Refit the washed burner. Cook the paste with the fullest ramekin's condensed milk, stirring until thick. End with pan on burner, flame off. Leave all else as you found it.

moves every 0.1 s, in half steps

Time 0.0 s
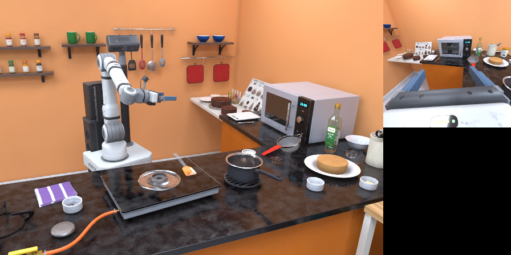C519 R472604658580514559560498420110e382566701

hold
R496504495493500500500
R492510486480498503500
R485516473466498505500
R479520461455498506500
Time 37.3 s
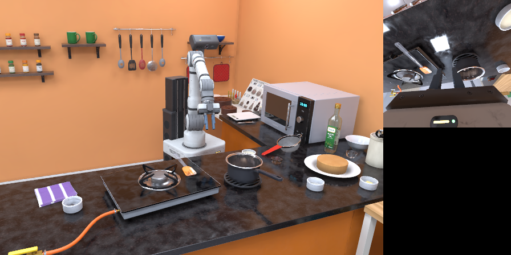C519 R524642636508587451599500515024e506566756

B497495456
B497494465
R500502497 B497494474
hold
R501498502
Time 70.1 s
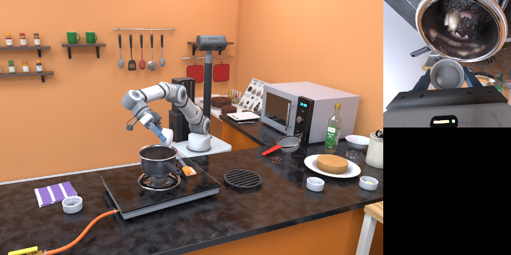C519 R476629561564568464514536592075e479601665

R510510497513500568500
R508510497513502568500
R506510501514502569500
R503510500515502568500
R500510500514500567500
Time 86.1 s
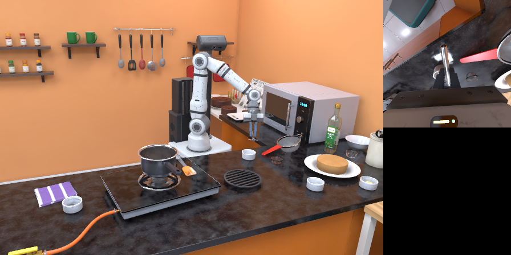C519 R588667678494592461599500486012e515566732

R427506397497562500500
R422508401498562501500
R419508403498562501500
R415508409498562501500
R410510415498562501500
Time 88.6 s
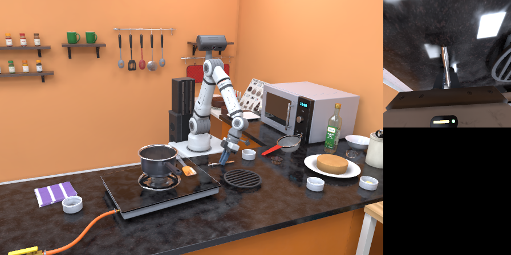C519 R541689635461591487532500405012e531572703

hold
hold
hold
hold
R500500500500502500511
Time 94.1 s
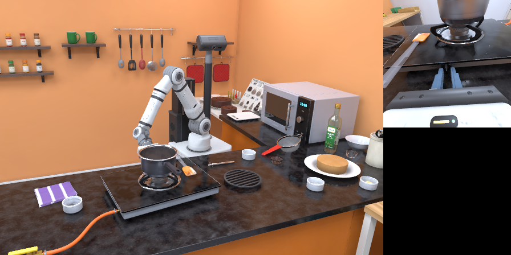C519 R459681609543543421412501452017e475582695

R502502496
R502502496
hold
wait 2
R500500500500500500497
hold
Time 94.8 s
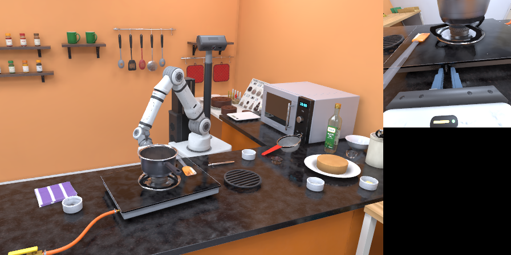C519 R459682608543543421412501452017e475582694

hold
R500500500500500500497
hold
R500500500500500500497
hold
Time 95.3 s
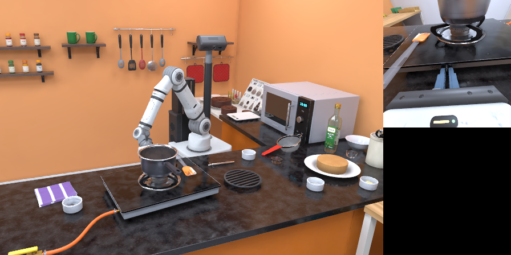C519 R460682608543543421412501452007e475582694

R497500500500500500497
hold
hold
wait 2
R497500500493496510500
R497500500487490522500
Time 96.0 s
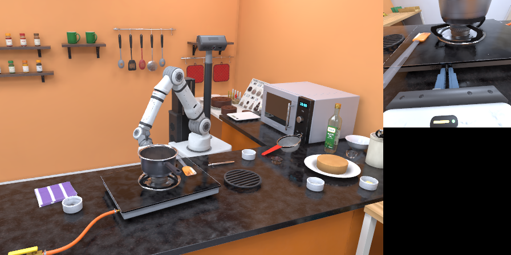C519 R460682608543543421413498451007e475582694

R497500500478480538500
R497500500472472553507
R497500500466466562500
R497500500466464565500
R497500500474470552507
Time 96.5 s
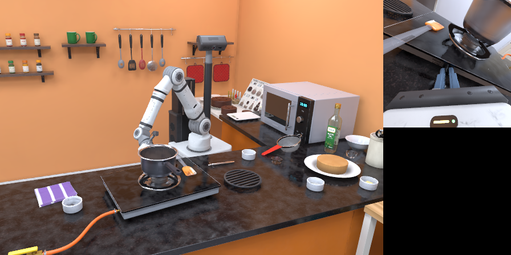C519 R460682608543542420440447440010e475582694

R498500501483482535500
R498500501486486525500
R498500501487486522500
R498500501488488521500
R498500501487486527500
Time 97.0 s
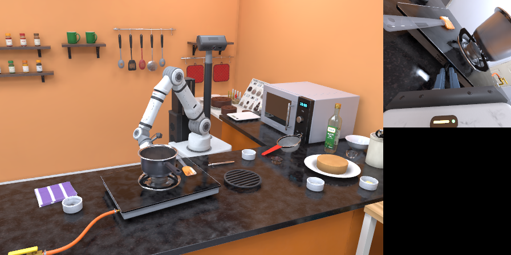C519 R460682608543542420464427442010e475582694

R498500501480480540500
R498500501472472550507
R498500501475472551500
R498500501478478544500
R498500501486486528500
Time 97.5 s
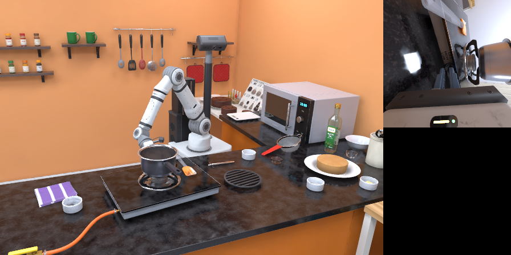C519 R459682608543542420508410457010e475582694

R500500500493492515500
R500500500496494508507
R500500500498496507500
R500500500498496507500
R500500500498496507500
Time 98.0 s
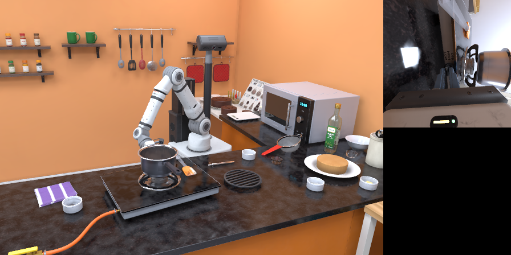C519 R459682608543542420519409462010e475582694

R500500500498498504500
hold
hold
R500500500498500501510
R500500500498500501504
hold
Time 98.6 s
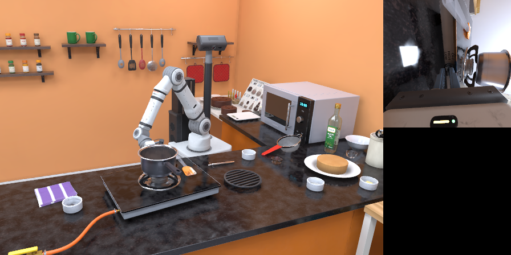C519 R459682608543542420521409464016e475582694

hold
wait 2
R500498503
R498496507
R494496509
R494496509
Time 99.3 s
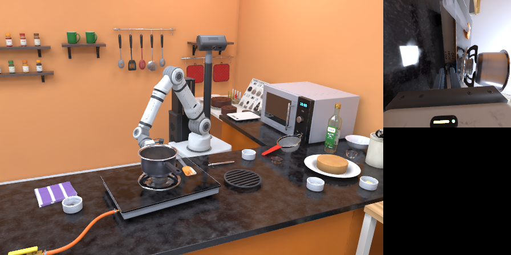C519 R459681609543542420521409464014e475582695

R496496508
R498496507
hold
hold
R492482516500500500511
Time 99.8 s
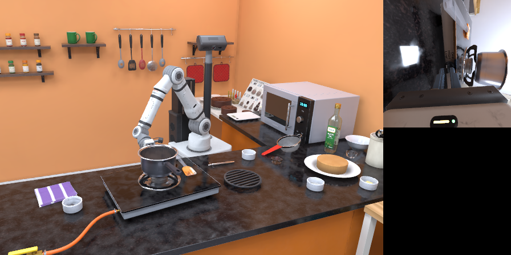C519 R458681611543542420521409464014e475582696

R487464532500498503500
R505450534498486514500
R531446522496472525500
R554450505492462533500
R565460494488456538500
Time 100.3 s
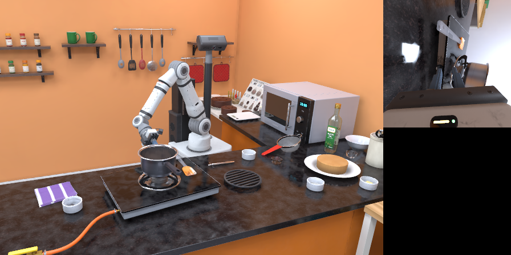C519 R463668617549547427542413473025e483575704

R569466489487454539500
R568470492487454539500
R566472496488454538500
R564476495487454537500
R562480496486454538500
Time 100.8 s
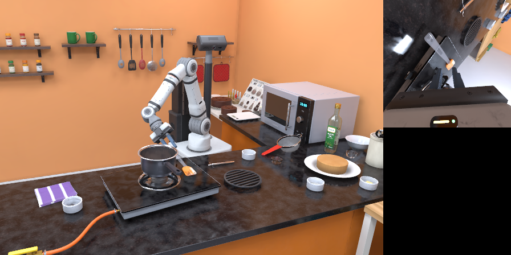C519 R481660614558559444575434509025e495571707

R560484500486454538500
R557486503486452535500
R555490504488450534500
R554496505488450531500
R553500508488450531500
